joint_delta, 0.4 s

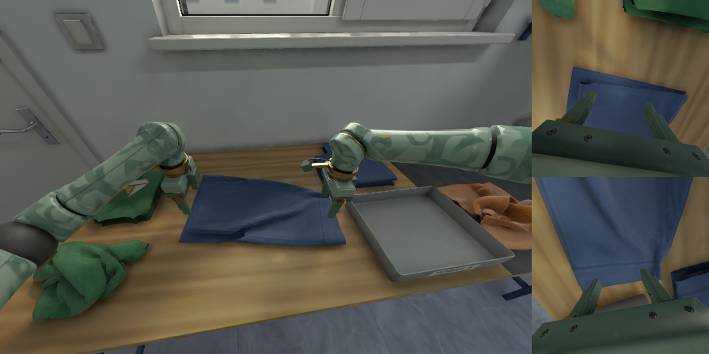R joints 107 38 -109 98 -113 88 -58, 517 -186 72, 3 1 -100, 100 3 3, 68. L joints 67 38 -52 99 113 -135 10, 530 226 82, 9 1 -100, 100 3 9, 82. Torso joints 289. Base. Head 0 42. Camera 170 0 491, 74 0 -67, 0 -100 0

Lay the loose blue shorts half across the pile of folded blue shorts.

R506575487684457509602500 L492565446622572520598503 B500500500
